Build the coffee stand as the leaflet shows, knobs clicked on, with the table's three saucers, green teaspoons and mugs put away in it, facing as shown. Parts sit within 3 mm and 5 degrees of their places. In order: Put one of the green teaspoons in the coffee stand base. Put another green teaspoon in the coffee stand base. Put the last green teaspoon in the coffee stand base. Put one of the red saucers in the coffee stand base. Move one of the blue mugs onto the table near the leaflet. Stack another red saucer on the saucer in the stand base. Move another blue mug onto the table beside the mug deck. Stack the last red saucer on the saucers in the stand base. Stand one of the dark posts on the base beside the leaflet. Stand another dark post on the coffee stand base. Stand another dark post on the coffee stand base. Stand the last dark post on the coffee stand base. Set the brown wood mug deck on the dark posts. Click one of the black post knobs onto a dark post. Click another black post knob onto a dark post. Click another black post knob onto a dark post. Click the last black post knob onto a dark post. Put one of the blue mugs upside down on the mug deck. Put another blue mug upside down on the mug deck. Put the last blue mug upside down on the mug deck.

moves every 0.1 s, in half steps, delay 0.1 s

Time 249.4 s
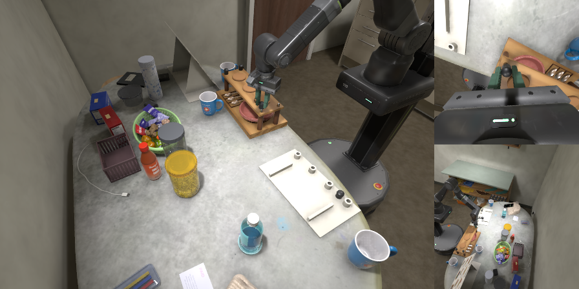C547 R539649440500600500419500559023e603524449

hold
hold
R502500502
R502506502
R502510500
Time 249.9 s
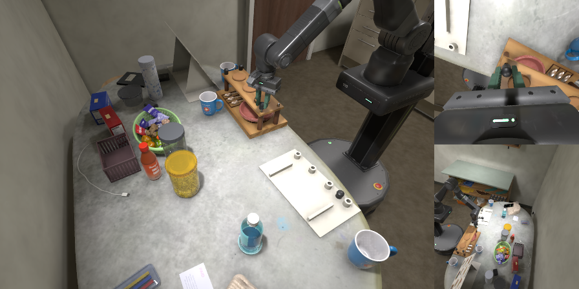C547 R539650440500600500419500559023e602524449

R502510500
R502510500
R502510502
R502510502
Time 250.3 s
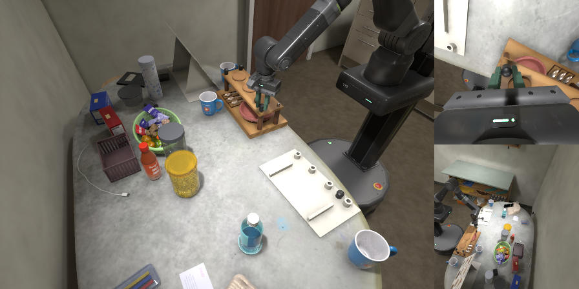C547 R539652440500600500419500559023e601525448

R502510500
R502510500
R502512500
R502516500
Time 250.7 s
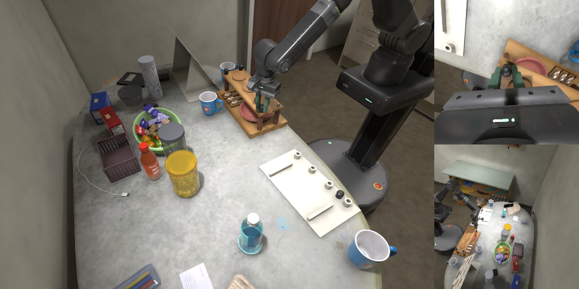C547 R539654440500600500419499559023e600526448

R502522502
R500498502
R502498500
hold
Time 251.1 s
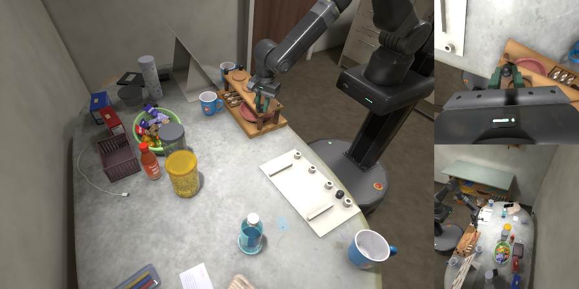C547 R539654440500600500419500559023e600526448

hold
hold
hold
R504498502500500500513
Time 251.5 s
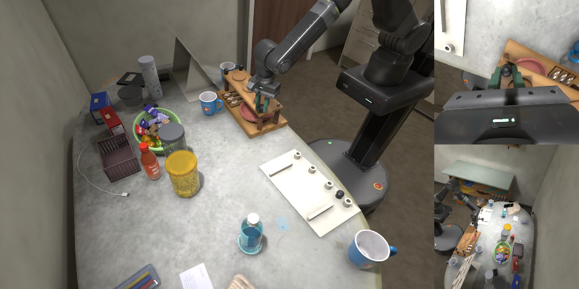C547 R539654440499600501419499559023e601526448

hold
hold
hold
hold
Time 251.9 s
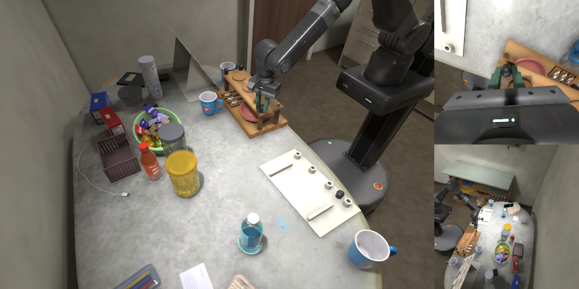C547 R539654440499600501419499559036e601526448

hold
R502490500
R504468498498498500500
R517458481498494500500
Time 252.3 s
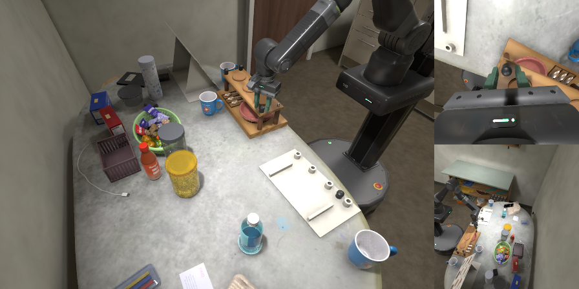C547 R540651440499600500419500558036e602524449

R544478442500488500500
R565502411502482500500
R574516398500480500500
R576520396500478500497
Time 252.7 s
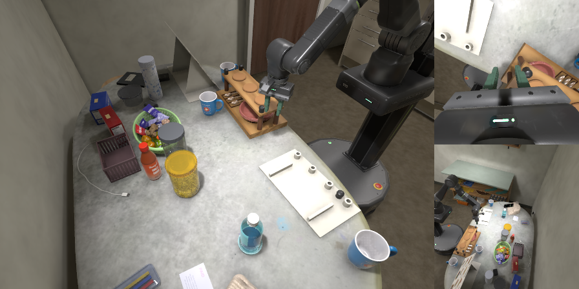C547 R552650423499600500412499548036e610521440

R576524398500478498497
R576526398498478498500
R576526398498478500500
R576524398500478500500
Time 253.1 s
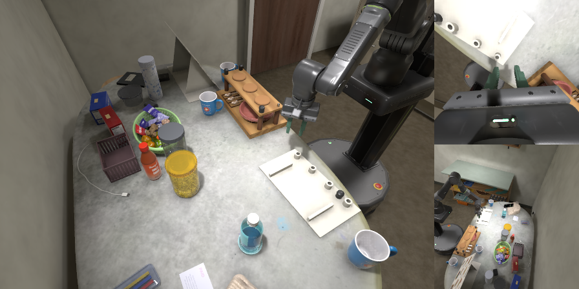C547 R568655399500600500405499532033e619523426

R574524398500478500500
R574524398498478500500
R574524398498478498500
R572526400498478498500
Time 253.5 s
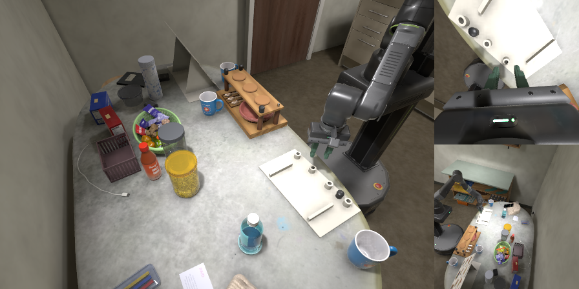C547 R585661376500600501401500516033e628529411

R569534406498480500500
R560538421498484500500
R536540451498490500500
R516532479498494498500
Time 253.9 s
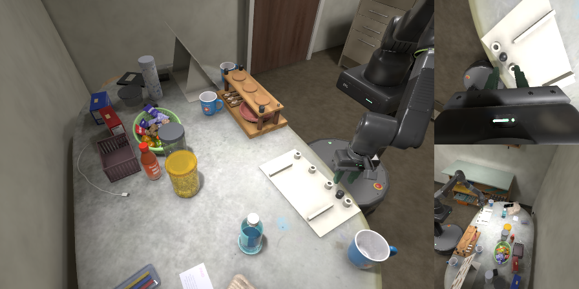C547 R597670359499600500400499503033e635537400

R504516496
R502502502500500500500
hold
hold
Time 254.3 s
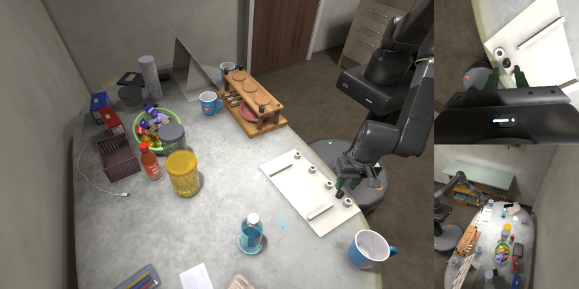C547 R598672358500600500400500502033e635539399

hold
hold
R498498504
hold
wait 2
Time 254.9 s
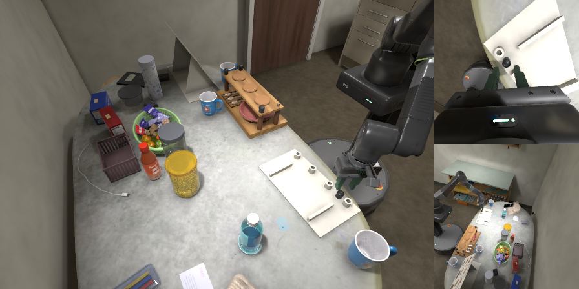C547 R598672358500600500400500502033e635539399

R500514502
R502530504
R502538504
R502538502
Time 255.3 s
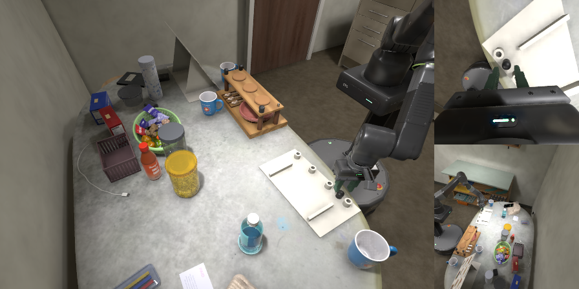C547 R598678358500600500400500502033e633542396

R500530502
R500522502
R500510502
hold
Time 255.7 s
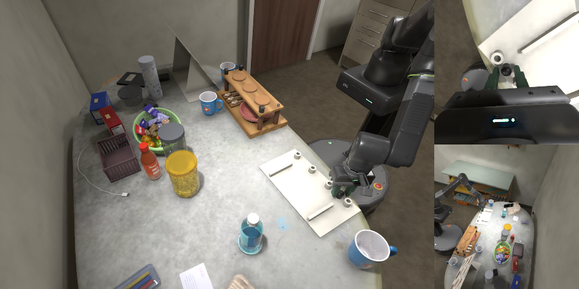C547 R598683358500600500400500502033e632546394

hold
R500498502500500500467
hold
hold
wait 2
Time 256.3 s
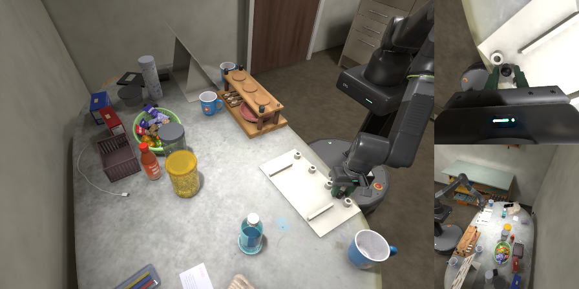C547 R598683358500600501400500502024e632546394

hold
hold
hold
R502480502
R500462506
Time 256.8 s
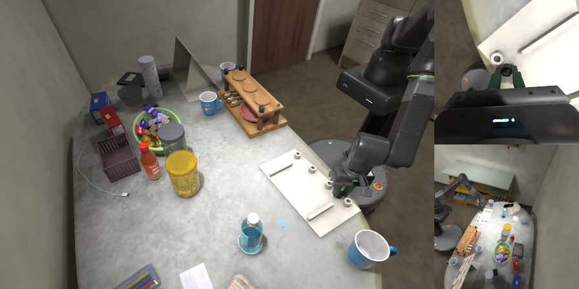C547 R598682358500600500400500502023e633545395

R492450525498504500500
R480448550500510500500
R466452577500514500500
R457456596500518500500
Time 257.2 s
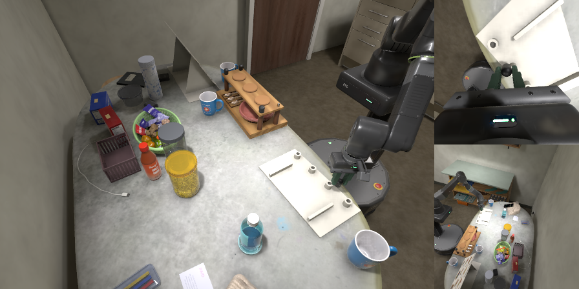C547 R593671368500600500400500509023e631535403

R454460606500520500500
R454462608502520500500
R452464606502520500500
R452464606500520500500
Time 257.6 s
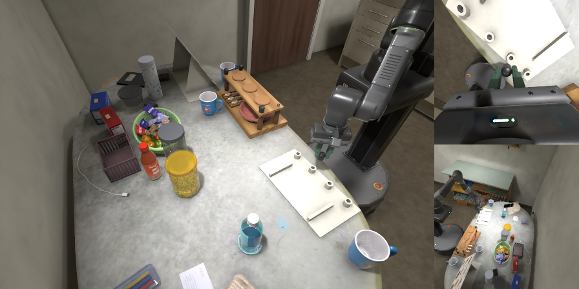C547 R583663392500600500403500524023e624526418

R454464608500522500500
R454464608502522500500
R452464608502520502500
R452464608502520502500
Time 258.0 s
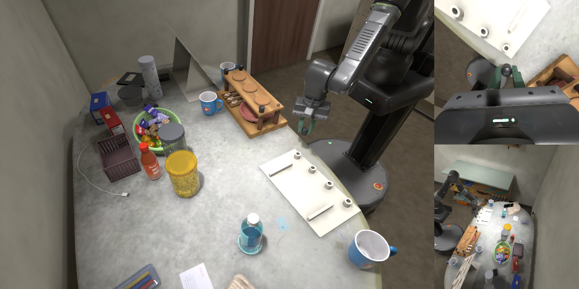C547 R572655415500600500408500540023e619518434

R454464608502520500500
R454464606500520500500
R456470602500520500500
R459480592502518500500
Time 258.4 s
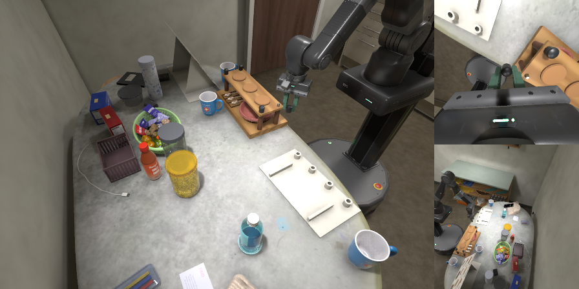C547 R562648439501600499416501554023e615514449

R471498564502512500500
R485514535502506502500
R495512514
R500504504500502500500
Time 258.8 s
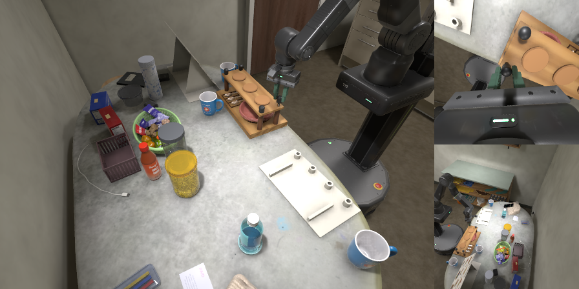C547 R558649448500600500419500558023e612515453

hold
R502498500500500500500
R502498500
R502504500
R502508500
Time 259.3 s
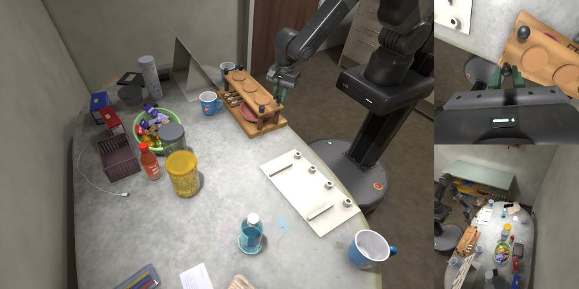C547 R558649448500600500419500559023e611516453

R504510500
R504510500
R502510500
R500510500
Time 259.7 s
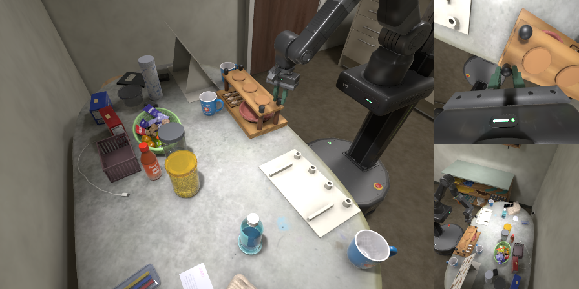C547 R558652448501600500419500559023e610517452

R500510500
R502510500
R502510500
R502512502
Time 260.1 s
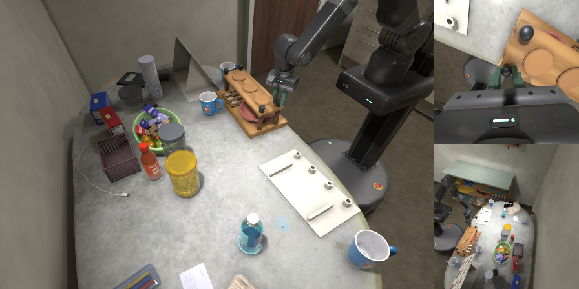C547 R558654448500600500419500559023e609518452

R502516502
R502522500
R500498500
hold
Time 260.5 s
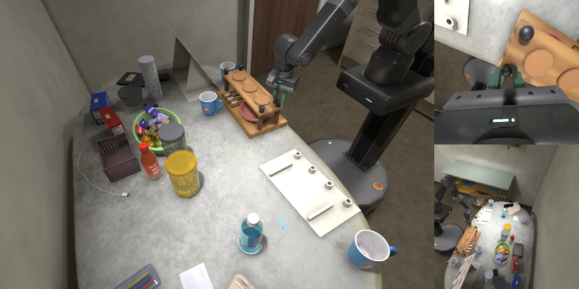C547 R558654448500600500419500559023e608518452

hold
hold
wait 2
R504498502500500500513
hold
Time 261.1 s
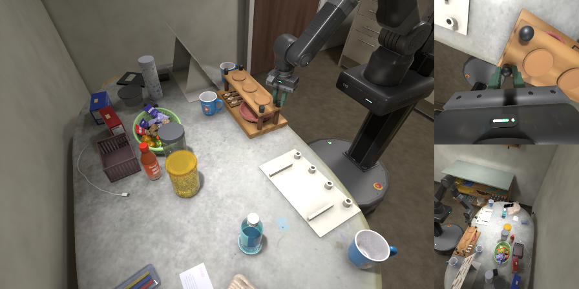C547 R558654448500600500419500559023e608518452

hold
hold
hold
hold
R502488500
